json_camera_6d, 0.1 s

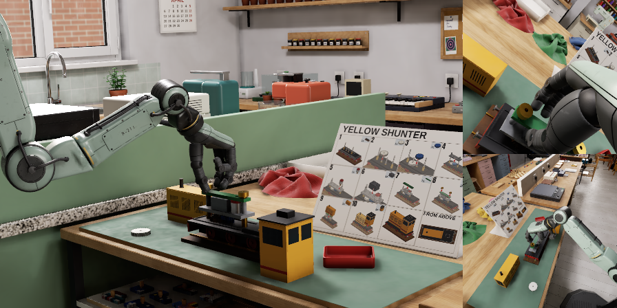R -45 72 1829, 8 98 20, 72 -19 67, 29, tips 19 32 148, 31 80 150, 8 80 150, -13 49 79. Camera 532, -4 -99 -17
{"arm": {"position": [-0.045, 0.072, 1.829], "rotation": [-0.690, -0.093, 0.717, 0.719, -0.194, 0.667], "gripper": 0.029, "thumb": [0.019, 0.032, 0.148], "index": [0.031, 0.080, 0.150], "middle": [0.008, 0.080, 0.150], "ring": [-0.013, 0.049, 0.079]}}

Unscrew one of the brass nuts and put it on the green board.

{"arm": {"position": [-0.065, 0.069, 1.842], "rotation": [-0.690, -0.090, 0.719, 0.720, -0.194, 0.667], "gripper": 0.029, "thumb": [0.019, 0.032, 0.149], "index": [0.031, 0.080, 0.150], "middle": [0.008, 0.080, 0.150], "ring": [-0.013, 0.048, 0.079]}}
